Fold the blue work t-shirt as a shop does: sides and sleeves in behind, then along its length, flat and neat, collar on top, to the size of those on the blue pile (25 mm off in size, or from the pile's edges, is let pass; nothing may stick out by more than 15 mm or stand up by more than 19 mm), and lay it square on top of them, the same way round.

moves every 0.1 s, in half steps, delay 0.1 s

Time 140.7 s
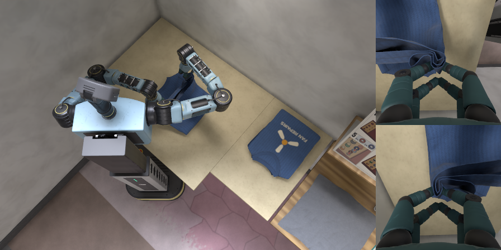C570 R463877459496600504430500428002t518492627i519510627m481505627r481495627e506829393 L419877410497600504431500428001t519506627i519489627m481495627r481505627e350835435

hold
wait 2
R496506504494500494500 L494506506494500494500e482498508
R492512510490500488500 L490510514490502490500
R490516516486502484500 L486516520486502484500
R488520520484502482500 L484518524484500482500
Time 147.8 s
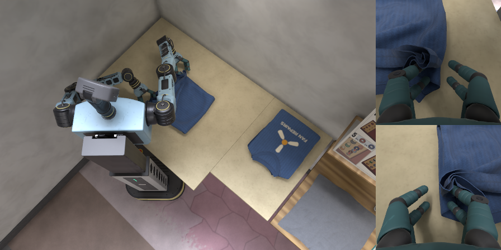C570 R453915483547576454430500429038t518473631i519527631m481527631r481473631e438843437 L402914432547576455430500428037t519527631i519474631m481474631r481526631e308862424

R502496500t500495500i500505500m500505500r500495500 L494498494502500504500t500505500i500495500m500495500r500505500
R500496502502500504500i500504500m500505500r500495500 L494500496502500504500t500504500i500495500m500495500r500505500
R492496506506500506500 L488498504506500506500
R482494512508500508500t500498500i500503500m500503500r500497500 L480496512510500508500t500502500i500497500m500497500r500503500
R476492516510500510500 L476494520512500510500
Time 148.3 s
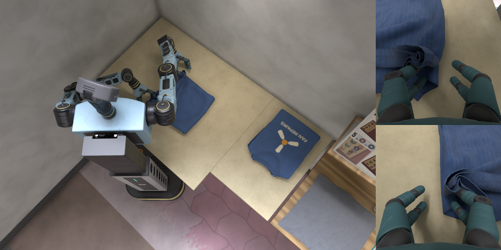C570 R453915484544578456430500429050t518467631i519533631m481533631r481467631e440843438 L401914431545578456430500429050t519533631i519467631m481467631r481533631e307861425

R474492518512500512500t500498500i500502500m500502500r500498500 L474494522512500512500t500502500i500498500m500498500r500502500
R474490518512500512500 L474494522510500512500
R474490516512500512500t500498500i500502500m500502500r500498500 L476492522510500512500t500502500i500498500m500498500r500502500
R476490512510500510500 L480492520510500510500
R476490510510500510500t500498500i500502500m500502500r500498500 L482492518510500510500t500502500i500498500m500498500r500502500
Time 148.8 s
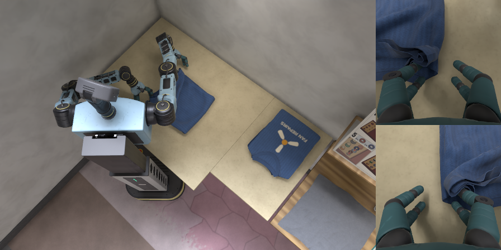C570 R449913488539584462430500429054t518465631i519535631m481535631r481465631e441841438 L396913436539584462430500429054t519535631i519465631m481465631r481535631e305858426

R480490510510500510500i500502500 L482490516508500510500
R482488508508500508500t500498500i500502500m500502500r500498500 L484488516508500508500t500502500i500498500m500498500r500502500
R482486506508500508500i500502500 L486486514508500508500i500498500m500498500r500502500
R482482504508500508500t500498500i500502500m500502500r500498500 L488484514508500508500t500502500i500498500m500498500r500503500
R482476502i500502500r500498500 L490478514506500508500i500498500m500498500r500502500
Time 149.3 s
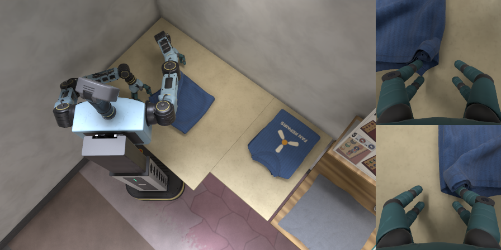C570 R444912491534588467430500429059t518462631i519537631m481537631r481463631e445839439 L393912440534588467430500428059t519538631i519463631m481463631r481537631e304856428

R484470502506500506500t500498500i500503500m500502500r500497500 L492472514506500506500t500502500i500498500m500498500r500502500
R484466500504500506500i500502500m500502500r500498500 L494468512506500506500i500498500m500498500
R486466498504500506500 L496466510
R490474496504500504500 L498474506r500501500
L498484502502500502500
